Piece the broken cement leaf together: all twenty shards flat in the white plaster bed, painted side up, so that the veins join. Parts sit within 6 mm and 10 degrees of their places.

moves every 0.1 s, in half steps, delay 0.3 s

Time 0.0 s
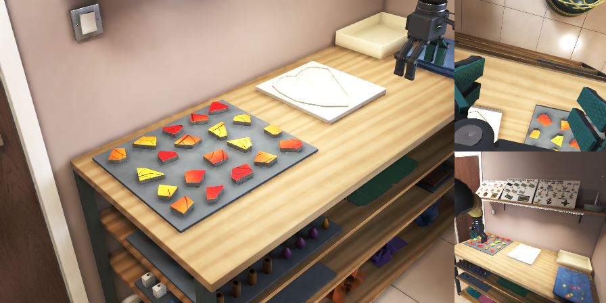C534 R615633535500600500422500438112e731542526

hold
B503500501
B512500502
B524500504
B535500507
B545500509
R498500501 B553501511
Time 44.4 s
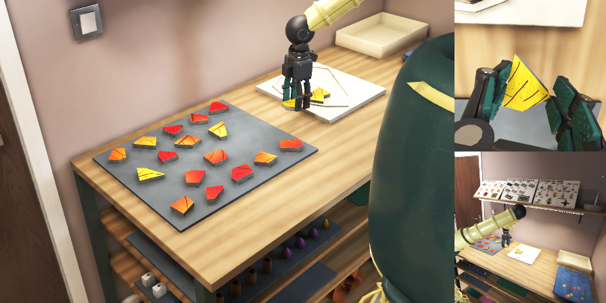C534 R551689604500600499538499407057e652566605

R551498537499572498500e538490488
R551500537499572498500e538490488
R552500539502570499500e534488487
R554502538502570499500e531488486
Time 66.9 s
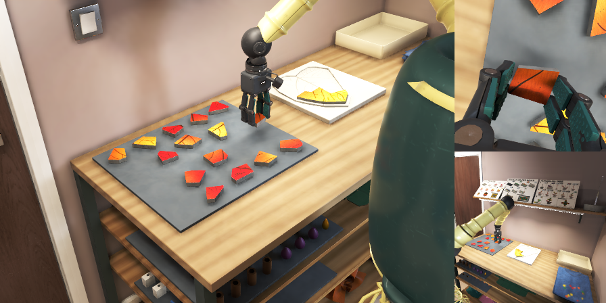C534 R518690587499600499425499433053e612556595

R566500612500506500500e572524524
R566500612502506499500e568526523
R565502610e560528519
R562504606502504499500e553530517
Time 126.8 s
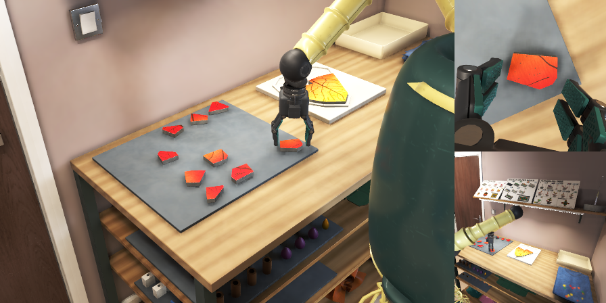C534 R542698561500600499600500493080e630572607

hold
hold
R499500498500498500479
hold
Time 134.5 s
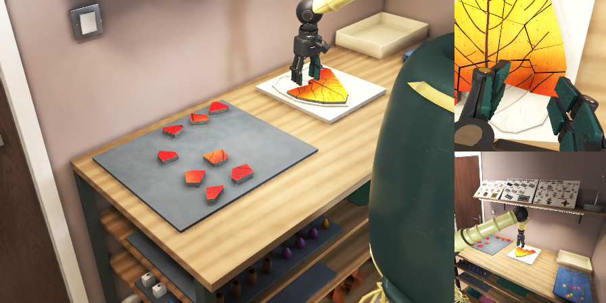C534 R561689645500600501414500450062e657569606

R437500383498470501500e440482489
R437498383498470501500e436482488
R437498385498472501500e431484486
R437498385498472501500e426486485
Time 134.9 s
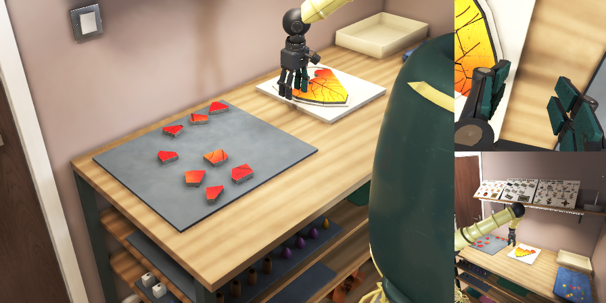C534 R548689620500600501426500432062e646563604

R437500383498470501500e423490482
R435500384498470501500e418490479
R436500386498472501500e415492476
R437500385498472501500e415494474
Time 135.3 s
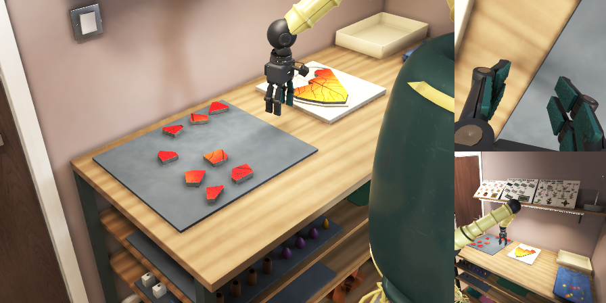C534 R534689595500600501443500418062e630559600

R437500385498470501500e413498470
R436498386498470501500e412500466
R437500383498472501500e411502463
R437500383499472503500e412504460
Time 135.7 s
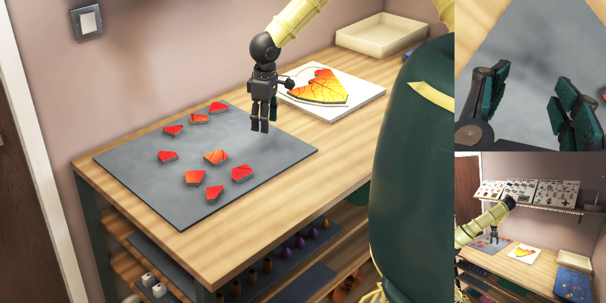C534 R521689570500600500462500407062e611556595

R436500386499472503500e413508456
R436502388498470501500e412512454
R438504387498470501500e414518451
R439508391500472500500e416520451
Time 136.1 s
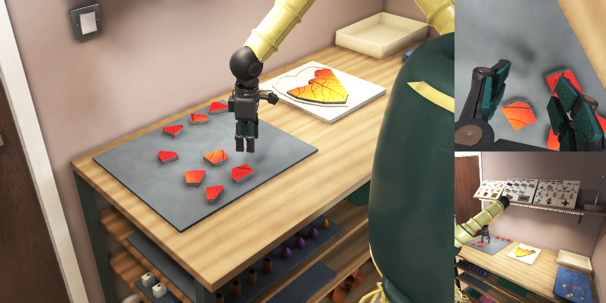C534 R507689544500600500483500401062e592556586

R448516407500476500500e424526456
R458524425499480503500e438524463
R475528453499486503500e457524478
R489528478
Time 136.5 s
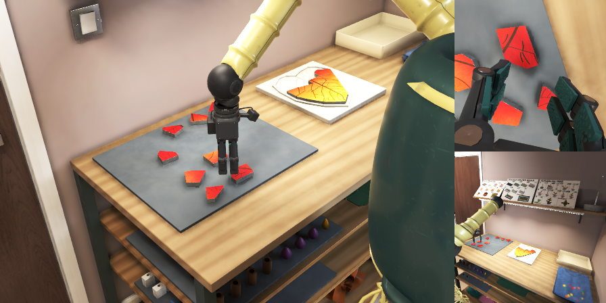C534 R494690520500600500505500400062e572559575

R496518495498498501500
hold
hold
hold
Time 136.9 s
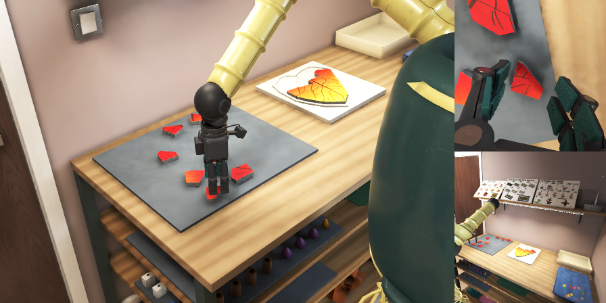C534 R488695509500600500516500401062e562564569

hold
hold
hold
R500502500
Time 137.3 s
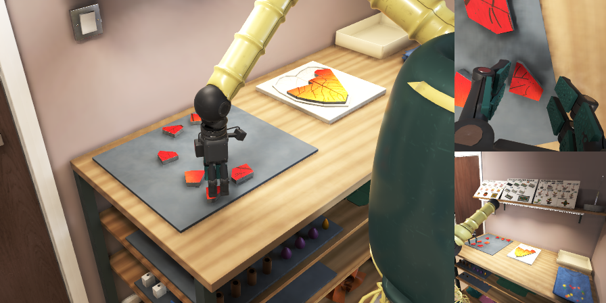C534 R488697509500600499516499401062e561565569

hold
R500500500
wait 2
R500514500
R500526500
R500528500
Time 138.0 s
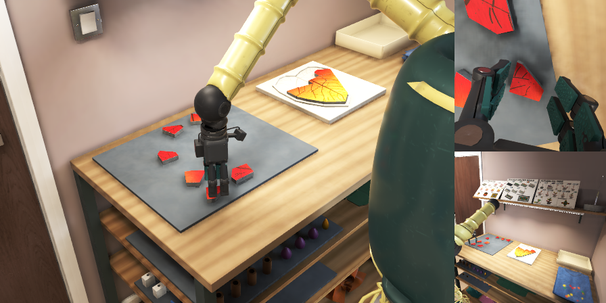C534 R488697509500600499516499401062e561565569

R500522500
R502512499
hold
R500500500
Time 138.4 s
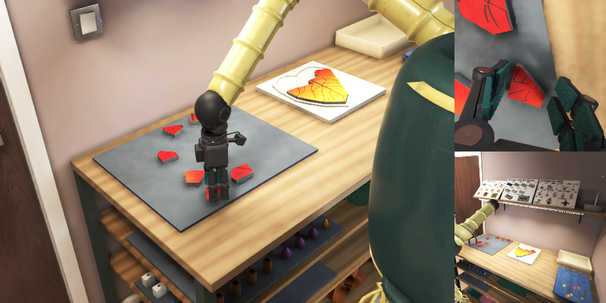C534 R488700509500600499516499401062e559567569

R500500500500500500479
hold
hold
hold
hold
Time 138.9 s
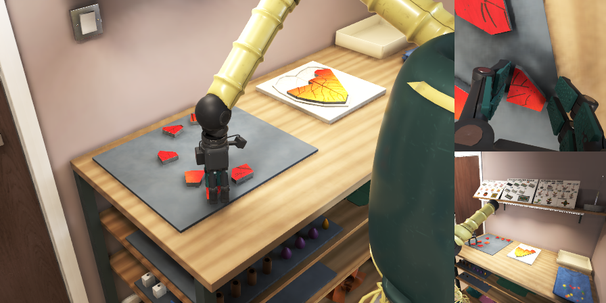C534 R488703509500600499516499401062e559568569

hold
R500482500500500500491
R501464502e519484509
R510450520500496500500e538478522
R524448545500492500500e555476537
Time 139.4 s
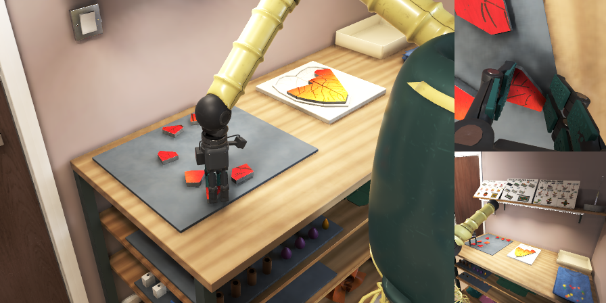C534 R488703509500600499516499401049e559568569

R538458576500486500500e576484558
R551474599500478500500e589496571
R557488610500474500500e596506575
R558494612502472499500e597510571
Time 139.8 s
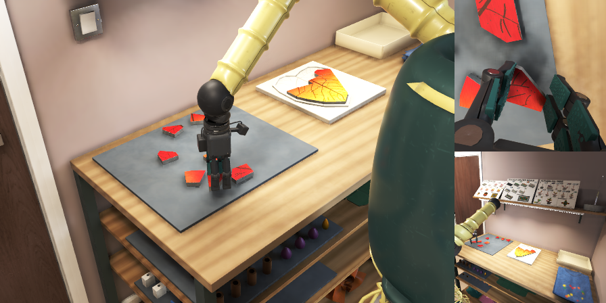C534 R490693513500600499519499402049e567563573

R559498611501472497500e598516566
R560500613501472497500e599518562
R558500614502472499500e601518555
R558500614502472499500e601520548
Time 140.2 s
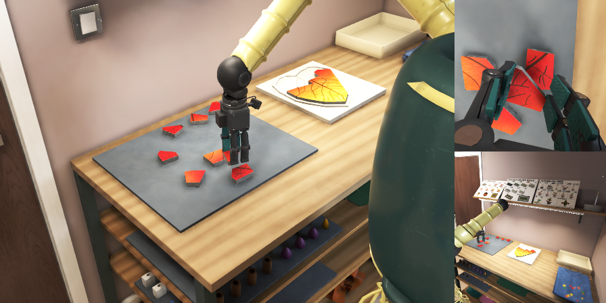C534 R502690536499600499537499407049e587564589

R558500612502474499500e601522544
R558500614502474499500e600524538
R558500614502472499500e598526533
R558500614500472500500e596528527
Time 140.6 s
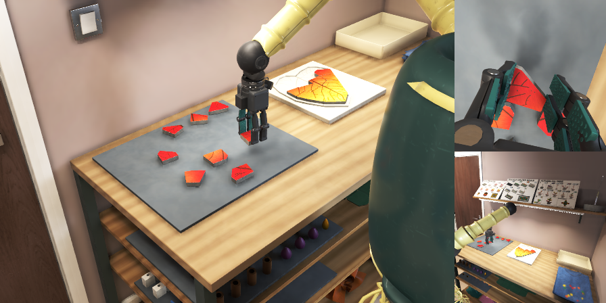C534 R515690561499600499556500417049e610568601

R558500612500472500500e592528522
R558498612502472499500e587530517
R558500612502472499500e579530513
R556500615502474499500e574530511
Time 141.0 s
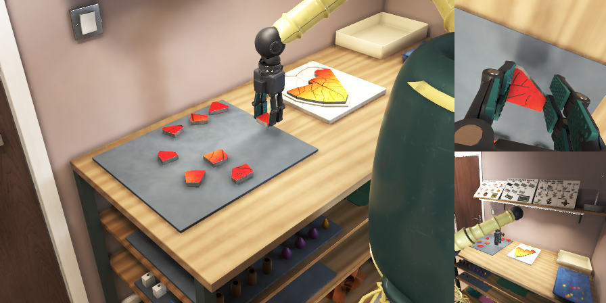C534 R528690586499600499572500430049e632574609

R556500615502474499500e569530508
R558500614502472499500e564530505
R558500614502472499500e557528503
R558498614502472499500e551528503
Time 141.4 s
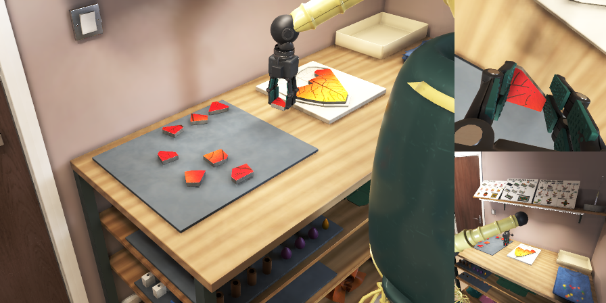C534 R540690611499600499585500447049e650581612

R556498613502472499500e542526502
R556498613502472499500e536526501
R556500615502472499500e528526502
R558498614502474499500e521522502
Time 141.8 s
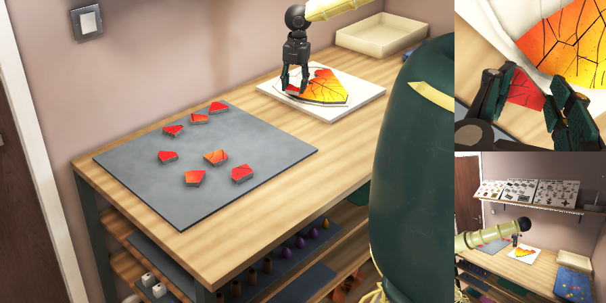C534 R554690636499600498594500466049e664588613

R556498615502474499500e513520502
R556498613502472499500e506522505
R555500611502472499500e498524507
R554504609502472499500e492524507
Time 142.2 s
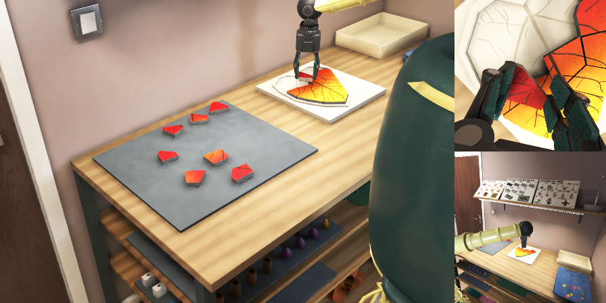C534 R566690661499600498599501486049e670594613

R546508595502476499500e485522507
R536510577502480499500e481520508
R522514550504488499500e483516507
R510518526502494499500
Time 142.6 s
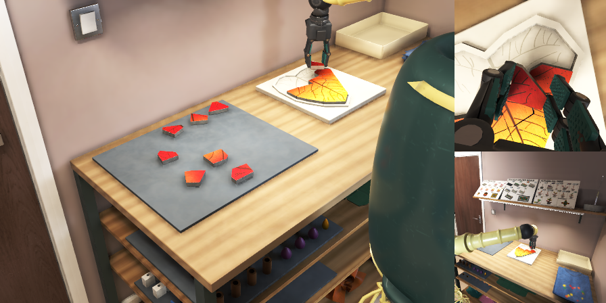C534 R579690685499600497600501507049e671599615

R500512508
R498504501
R497498497502500499500
hold
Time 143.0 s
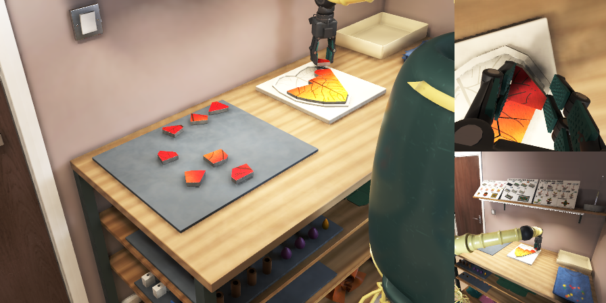C534 R585694697499600498598501518049e667603616

hold
R499500496
R500500492
R500500492
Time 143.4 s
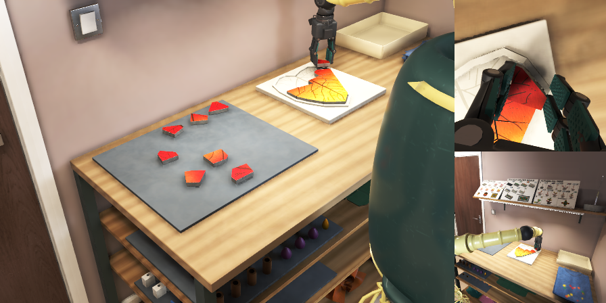C534 R585695697500600499598501518049e667603616

R499502496
R499506498
R499510498
R501510496
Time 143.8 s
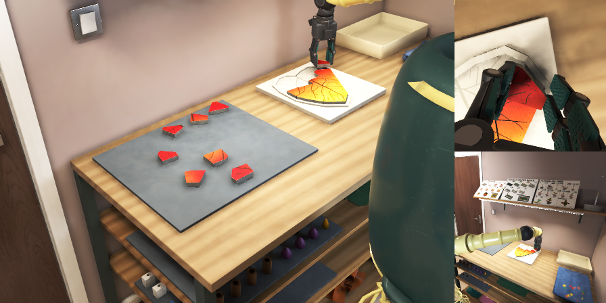C534 R585695696500600499598501518049e668603616

R500508494
R499508496
R499512498
R499508498
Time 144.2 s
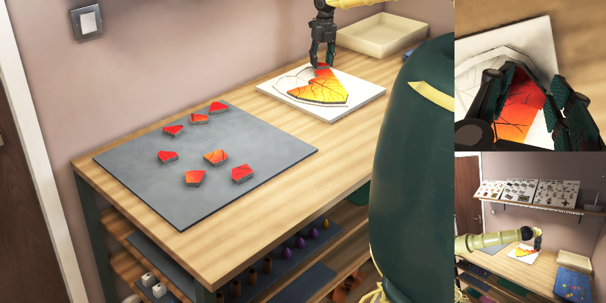C534 R585697696500600498598501518049e667604616

R499502498502498499510
R499500498502498499509
R497500499500500500500
hold
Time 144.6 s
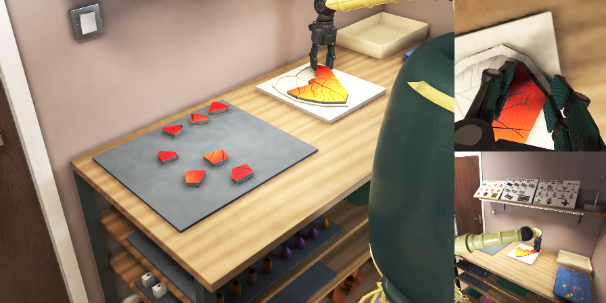C534 R585700696500600499598501518049e667605616

hold
hold
hold
hold
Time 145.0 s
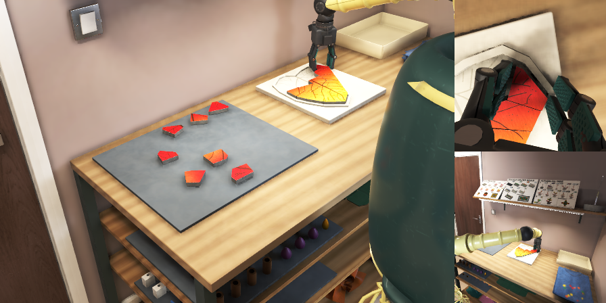C534 R585700696500600499598501518058e667605616

R499496496
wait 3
R497482499
R494464494500502500500
R475454474500506500500
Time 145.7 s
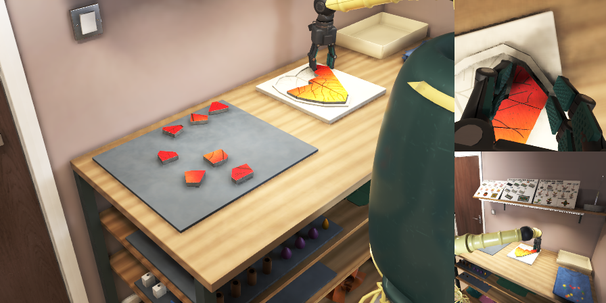C534 R585700696500600499598500518058e667604616

R456458451500510500507e499478496
R432468429500516500500e491476497
R418480417500520500500e477476499
R411488408500520500500e466474500
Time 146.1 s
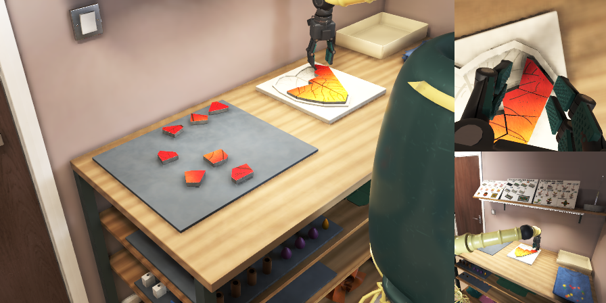C534 R583694693499600499599501516058e668601616

R410496406500520500500e458474500
R410498406500522500500e452476500
R410498406498522501500e446478500
R410500406498522501500e441480499
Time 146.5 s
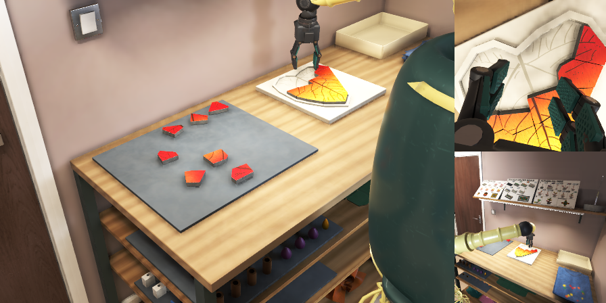C534 R566689676500600499600500503065e664596615

R410498406498522501500e437480499
R410500406498520501500e432480496
R410498406500520500500e429478493
R410498406500522500500e424480490
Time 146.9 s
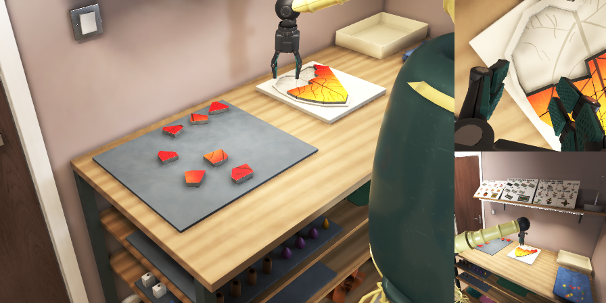C534 R545689654500600499599500484065e652590615

R411498408499522503500e421482489
R411500408499520503500e418482485
R410500406500520500500e414482480
R410498406500522500500e411484477
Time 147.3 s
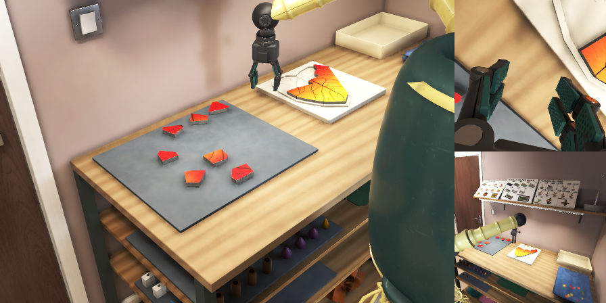C534 R525689634500600499595499468065e636586613

R411498408500522500500e410486473
R411498408499520503500e410490471
R411500408499520503500e410490467
R411500408500522500500e407492462
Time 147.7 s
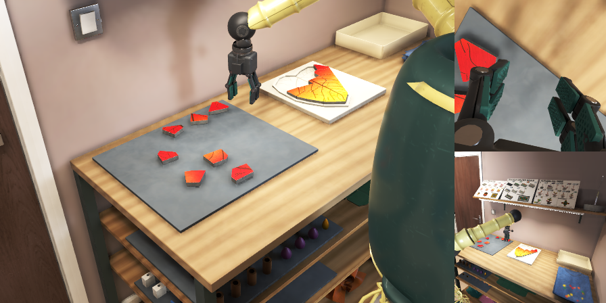C534 R506689613500600499588499453065e617582609

R411498408500522500500e407494457
R409498409501520502500e408496453
R411498408501520502500e409498449
R411500408501522502500e410504446
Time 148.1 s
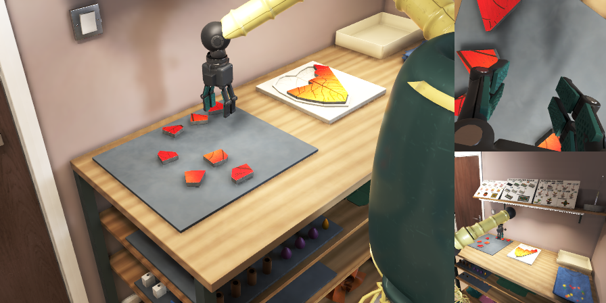C534 R486689593501600499580499440065e597579602

R411502408499522503500
R413504408498520501500
R417508413500520500500e415514436
R426516424501518502500e429522446
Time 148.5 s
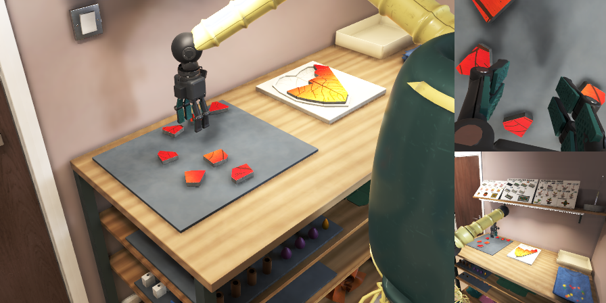C534 R467689573500600499569499427065e577579591

R442524442501516502500e445522456
R466528464501510502500
R485528484501504502500
R495518497
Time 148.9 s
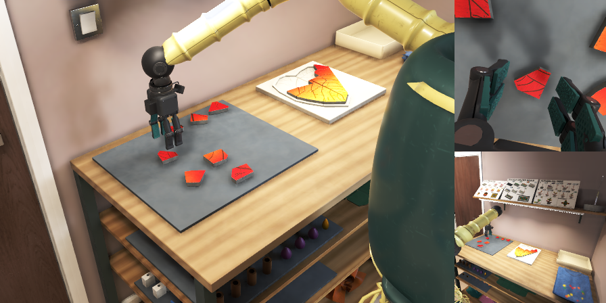C534 R449692555500600499558499418065e559582577

R500506500
hold
hold
hold
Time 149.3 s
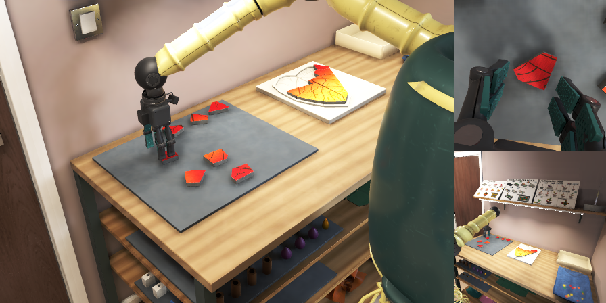C534 R446697552500600499555499416065e553586573

hold
R501500502
hold
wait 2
R500514500
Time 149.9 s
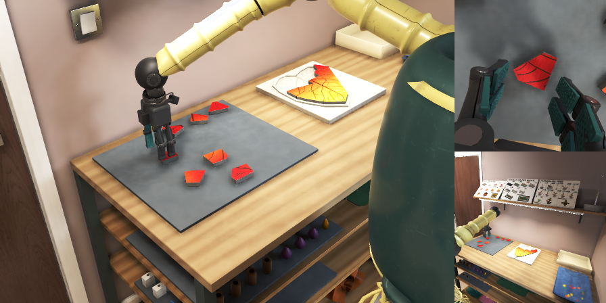C534 R446697552499600499555500416065e553586573

R500526500498502501500
R500528500
R500522500
hold
R500502500
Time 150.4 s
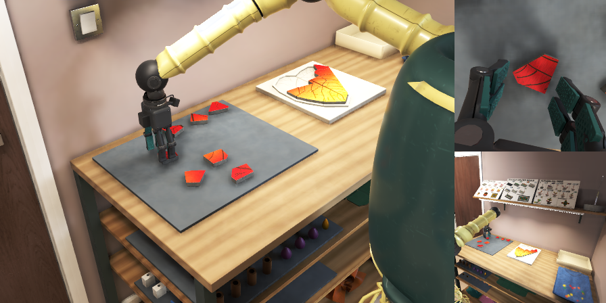C534 R446699552499600498554499416065e552587573

R500500500500500500479
R500500500
hold
hold
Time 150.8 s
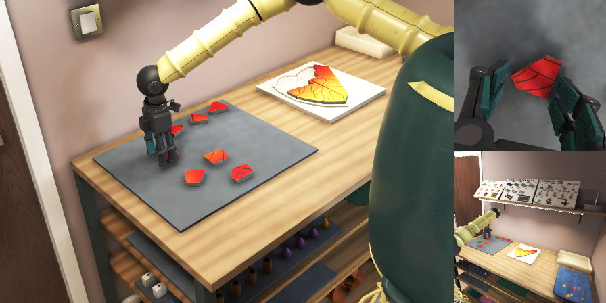C534 R446702552499600498554499416065e552589573

hold
hold
R500480500
R503462503e512482505
R519448519502504499500e528472516
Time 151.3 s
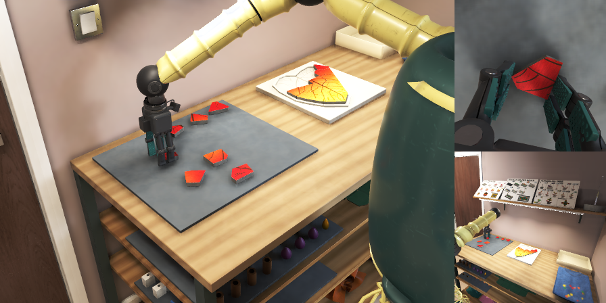C534 R446702552499600498554499416052e552589573

R538448541500508500500e544464528
R559458570499512498500e563460541
R578474589499518498500e575466552
R584488597500524500500e582470554
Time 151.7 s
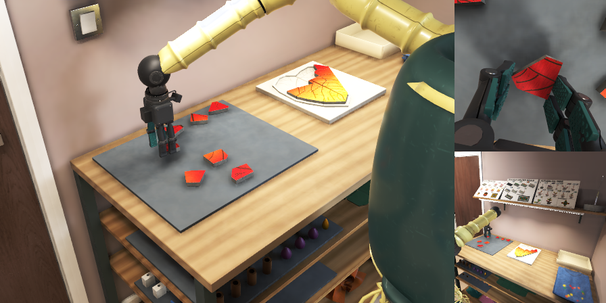C534 R448696554499600499553499415052e555585575

R588496601499524498500e581480552
R587498599499524498500e582484548
R587500599499524498500e581484544
R587500599500524500500e579486540
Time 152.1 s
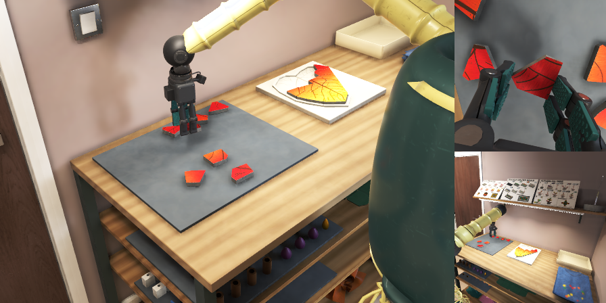C534 R465690575499600499540500408052e570577585

R587498599500526500500e581490538
R587500599499526498500e580494534
R587498599501524497500e576496531
R587498599502524499500e576498529
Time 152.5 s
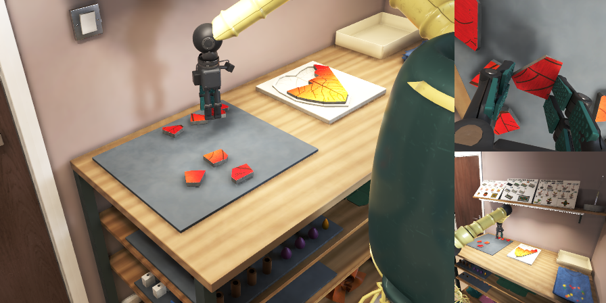C534 R482689594498600499525499403052e588574595

R587500599500524500500e573500526
R585498599500524500500e572502524
R585498599501524497500e571504520
R587500599501524497500e567510519
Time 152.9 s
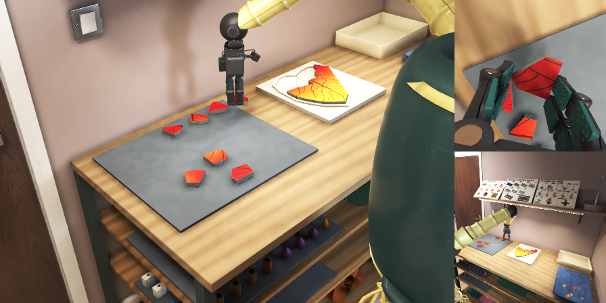C534 R501689615498600499506499400052e606573602

R586500597502526499500e566510517
R586498597502526499500e563510514
R584498597500524500500e559514513
R585500599499524498500e556518512
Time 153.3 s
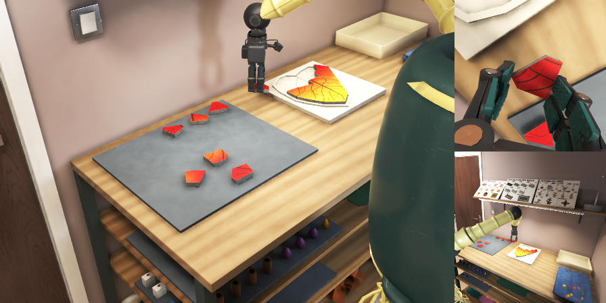C534 R522690640499600499485499401052e622575607

R585498599501524497500e549516510
R587500599502524499500e545518509
R586498597502524499500e540520509
R584500597502526499500e535524510
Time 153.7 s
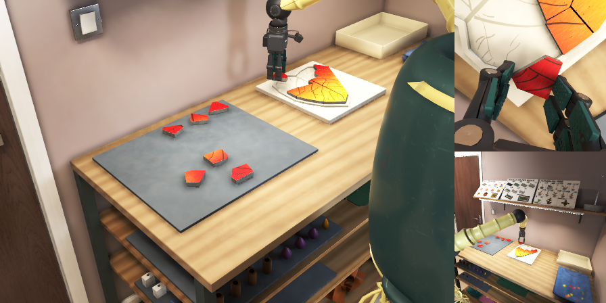C534 R541689662498600499467499406052e635578611

R581504594502524499500e526526511
R571508583501522497500e518528509
R559512568501518497500
R536516543502512499500
